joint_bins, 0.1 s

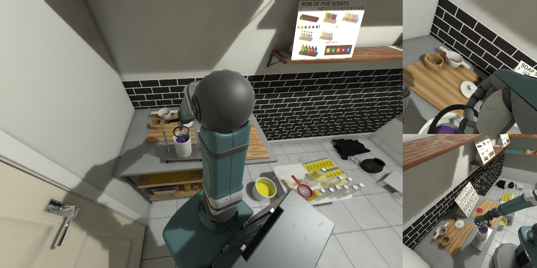R joints 19 5 132 4 17, 502 -128 1033, 11 15 -98, 84 -54 1, 0, tips 17 38 106, 19 52 107, 6 45 62. Torso joints 649. Base. Head -39 49. Camera 1 123 1598, 51 -42 -75, -63 -77 0

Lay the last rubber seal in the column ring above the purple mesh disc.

128 128 128 128 128 0 128 128 128 128 128 128 128 128 128 128 128 128 128 128 128
